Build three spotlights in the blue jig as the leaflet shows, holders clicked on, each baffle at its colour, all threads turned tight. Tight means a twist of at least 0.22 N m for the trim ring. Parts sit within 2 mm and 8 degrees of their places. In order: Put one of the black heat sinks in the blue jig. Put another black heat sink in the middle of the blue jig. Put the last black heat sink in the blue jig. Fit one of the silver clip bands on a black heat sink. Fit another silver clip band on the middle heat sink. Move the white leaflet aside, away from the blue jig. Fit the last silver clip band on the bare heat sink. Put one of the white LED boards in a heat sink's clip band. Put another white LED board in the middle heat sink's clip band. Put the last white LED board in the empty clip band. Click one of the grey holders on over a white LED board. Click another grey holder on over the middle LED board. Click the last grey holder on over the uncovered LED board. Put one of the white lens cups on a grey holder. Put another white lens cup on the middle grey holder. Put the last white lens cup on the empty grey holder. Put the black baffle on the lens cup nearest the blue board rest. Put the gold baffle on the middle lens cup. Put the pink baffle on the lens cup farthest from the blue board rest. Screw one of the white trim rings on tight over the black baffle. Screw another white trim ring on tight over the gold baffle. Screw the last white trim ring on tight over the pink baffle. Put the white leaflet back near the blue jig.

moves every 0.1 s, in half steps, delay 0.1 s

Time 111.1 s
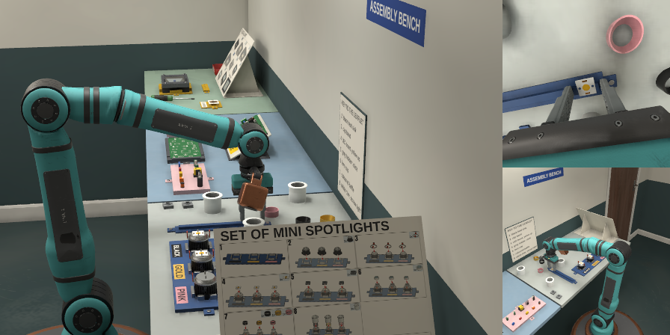C519 R494709746500600500599500514046

hold
R498502500500500498475
hold
hold
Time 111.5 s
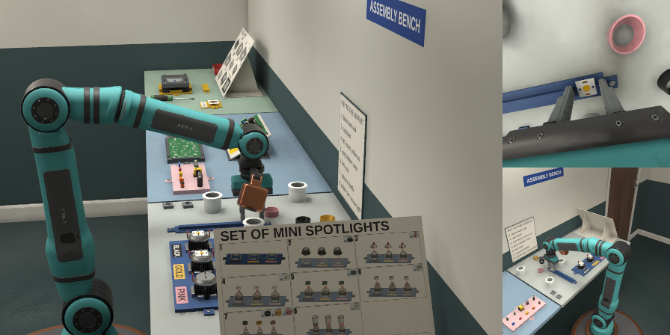C519 R494709746500600500599500514029

hold
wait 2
R498484498500500500500
R497464494500496500500
R490438470500482500500
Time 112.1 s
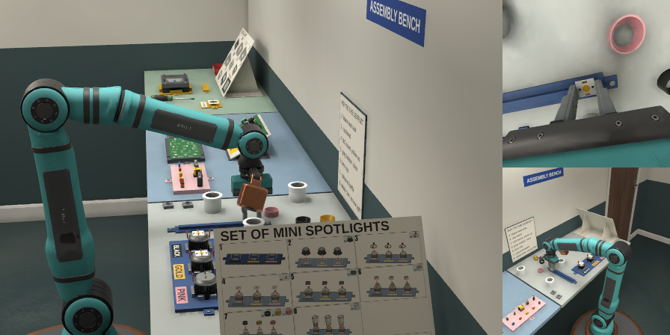C519 R494709746500600500599500514029

R484424443500464500500
R477430413500442500500
R470444392500428500500
R468460382498416499500
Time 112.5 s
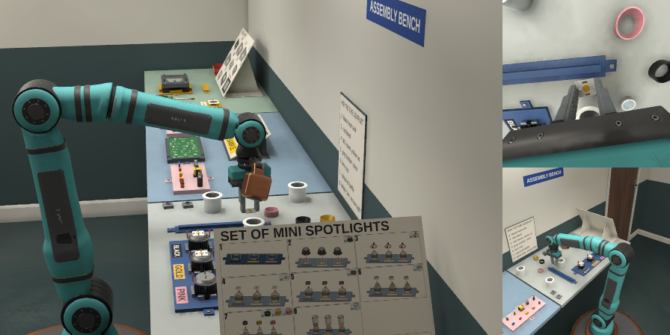C519 R492698738500600501595500532029

R465470377498412499500
R466478379498408499500
R466482379498408499500
R466484378497406500500
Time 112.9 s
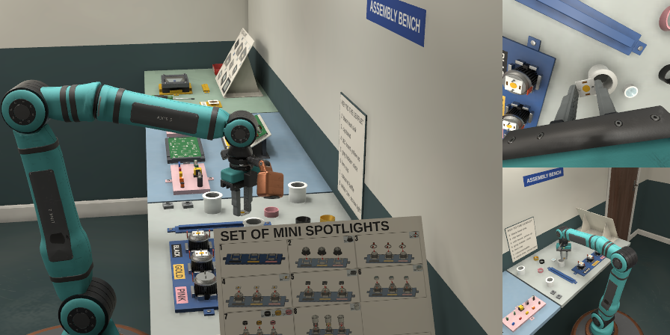C519 R487692717500600501567499575029

R466488376497408499500
R465490372497412499500
R465492370497422499500
R464492368498438500500
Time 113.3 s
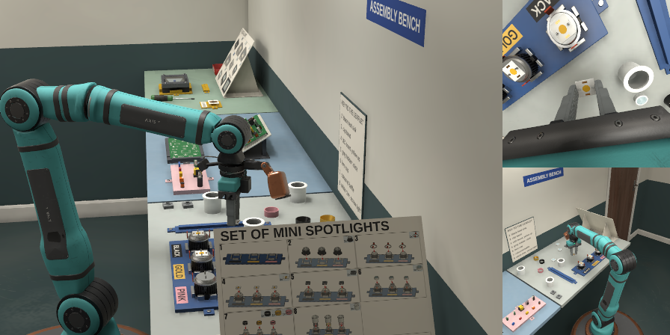C519 R481690693500600501512499599029

R464494368498456500500
R464496367498474502500
R464498368
R464502368
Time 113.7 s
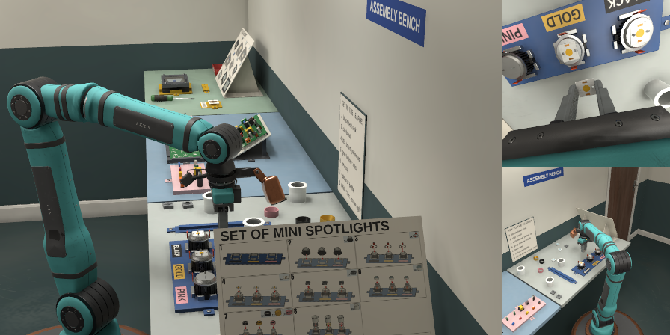C519 R475689671500600501486499599029

R464506370
R465512378
R471518393
R479524422
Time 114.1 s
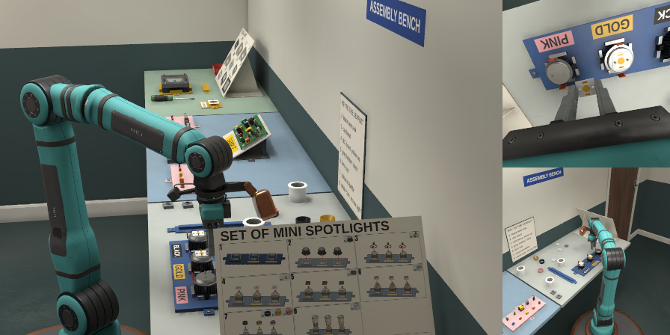C519 R470690652500600501485499599029

R485526451
R491520478
hold
hold
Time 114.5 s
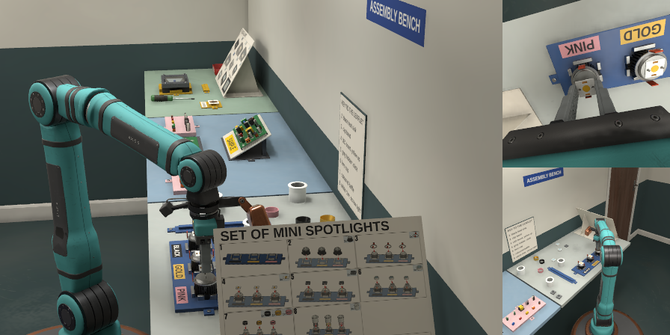C519 R467694641500600500485500599029

R498498500
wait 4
R497496504
hold
hold
